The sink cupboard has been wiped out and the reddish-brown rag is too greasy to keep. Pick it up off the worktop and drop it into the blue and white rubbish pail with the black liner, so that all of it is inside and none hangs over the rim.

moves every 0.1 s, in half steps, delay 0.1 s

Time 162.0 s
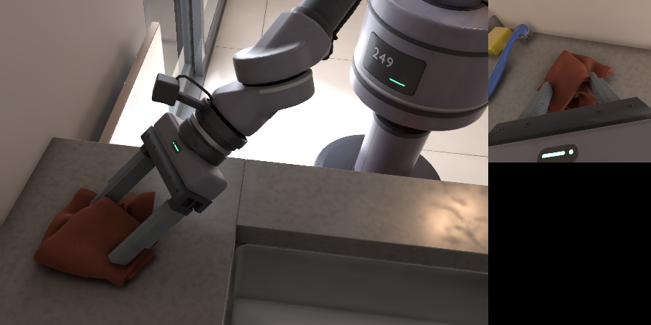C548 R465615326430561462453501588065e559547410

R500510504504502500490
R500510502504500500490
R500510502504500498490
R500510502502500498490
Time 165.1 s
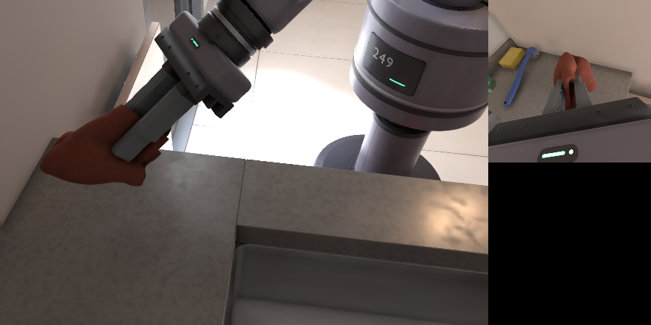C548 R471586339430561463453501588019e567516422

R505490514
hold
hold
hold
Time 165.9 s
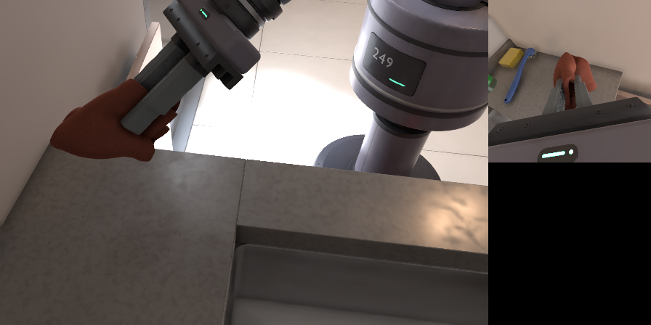C548 R472584342430562463454500589019e568514424

R526504546502506500500
R539510567502508498500
R547518584502510498500
R551528590502514498500
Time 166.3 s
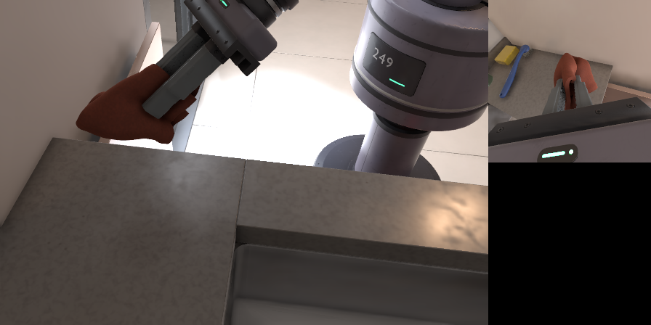C548 R479585354429562466457500590019e574503431

R551540590502516498500
R549548588502518496500
R547554586502518496500
R545560584502520498500
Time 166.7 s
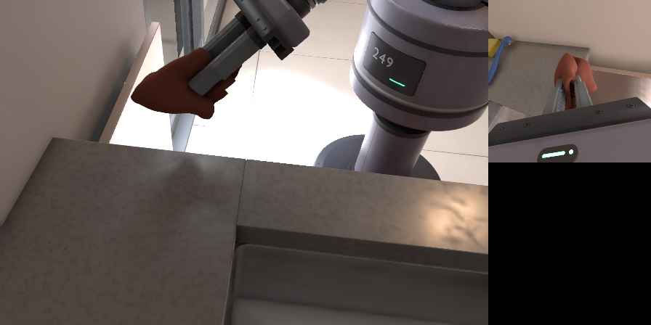C548 R489592371427563472465501593018e578498436

R542568580502522498500
R540574575502522496500
R538578571502522496500
R535580569502522498500
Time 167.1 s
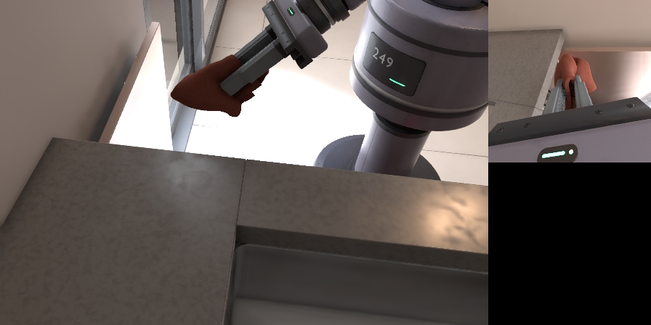C548 R499606388426564482477501597018e579498436

R533586565502522498500
R531588559502522498500
R530592555502520496500
R528594552500520496500
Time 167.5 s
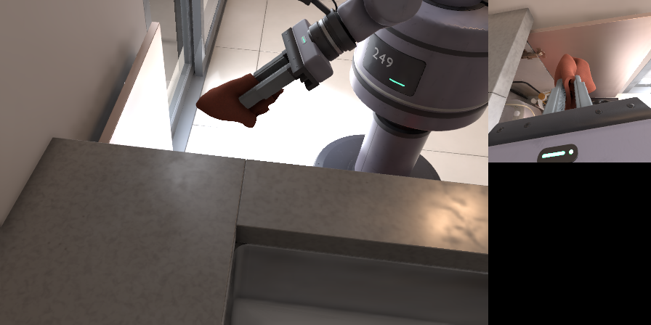C548 R506625402425566493491501600018e575505428

R526596548500520498500
R525596544502520498500
R523598540502518498500
R521600536500518496500
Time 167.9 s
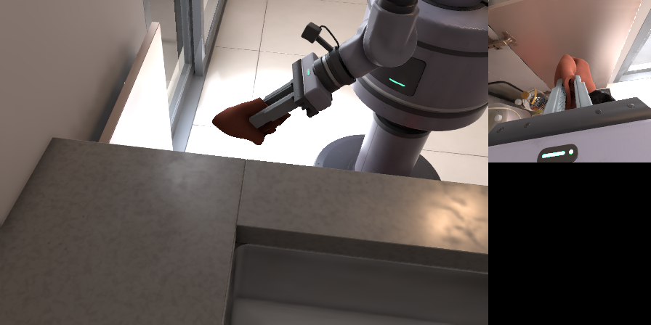C548 R512646412426567503504500600018e568521417

R520600532500516496500
R518600530500514498500
R516602527500514498500
R514602525500512498500
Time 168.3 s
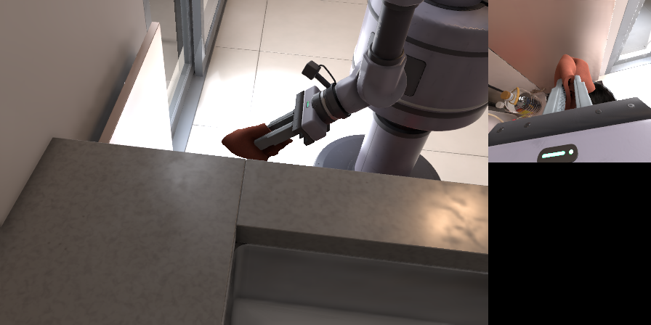C548 R516672420428568512516500599018e563549407

R513602519498508498500
R513604517
R511604515
R507604511500502498500
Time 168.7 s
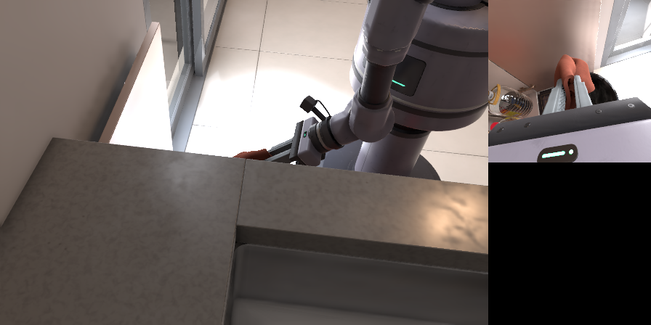C548 R519695424429568515521500598018e561572405

R507604509
R506602506
R504594504
R504584502
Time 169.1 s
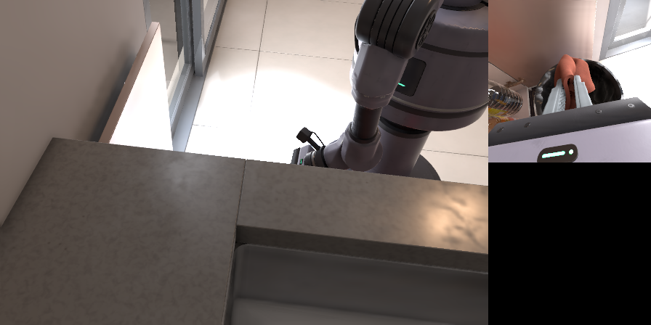C548 R520718426429568516521499598018e564594409

R504568500
R502552500
R500534500
R500520500
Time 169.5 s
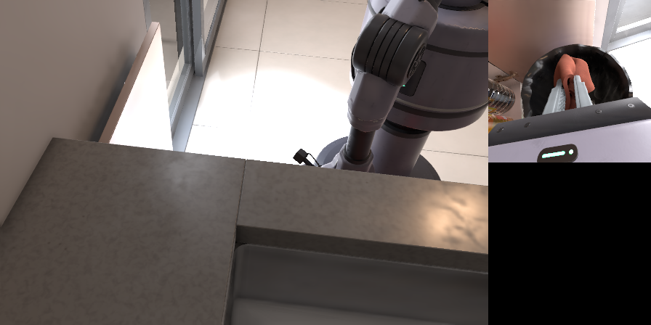C548 R520731427429569516521499598018e566605412

R500508500
R500502500
hold
hold
hold
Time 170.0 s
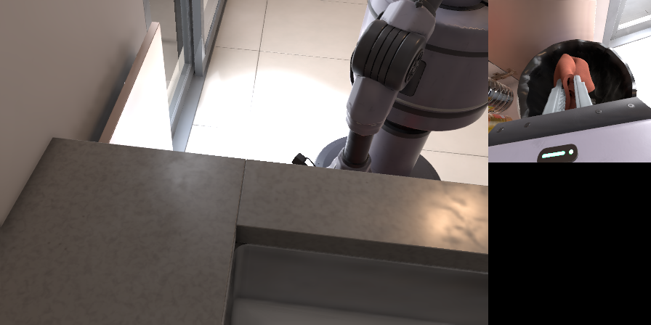C548 R520734427429569515521499598018e567607414

R500498500500504500500
hold
hold
R500502500500502502540
R500504500498500500540
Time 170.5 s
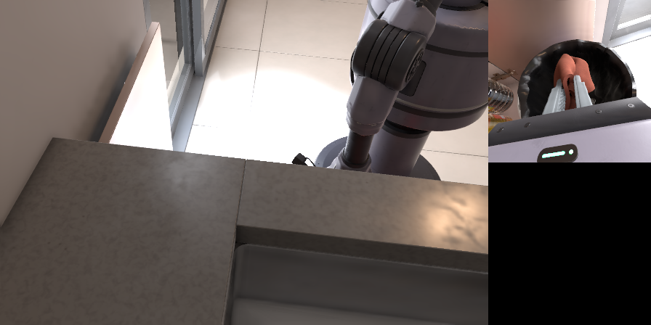C548 R520734427430569516521499598018e567607413

R500502500498500500540
R498500502500502500540
R500500502502502500540
R500498500500500500540
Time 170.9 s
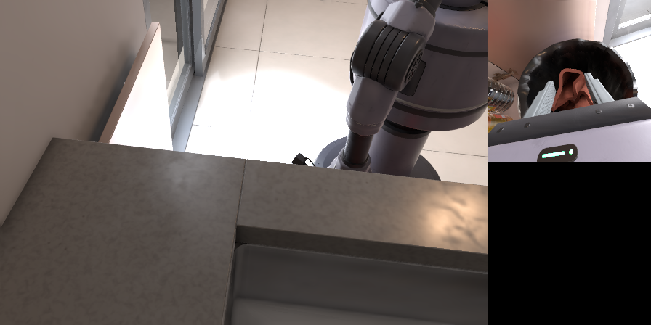C548 R520734427429569515521500598058e567608414

R500492498500500500540
R500482500500500500534
R502468500
R504452500
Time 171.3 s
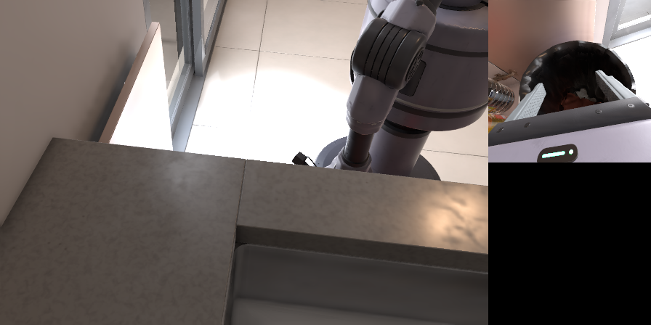C548 R520731427429569515521500598098e566603412

R512436497
R518424495
R525418494
R531422494
